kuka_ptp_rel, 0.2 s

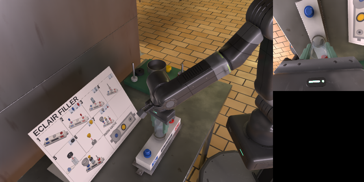R joints -10 30 87 0 63 150, 533 14 961, 0 0 -100, 64 -77 0, 45. Torso joints 418. Camera 625 575 1668, -2 -74 -67, -99 8 -7

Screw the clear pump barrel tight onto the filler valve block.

PTP_REL {A1 -0.01, A2 0.01, A3 0.02, A4 0.00, A5 -0.02, A6 -0.14}
GRIP(57.5)
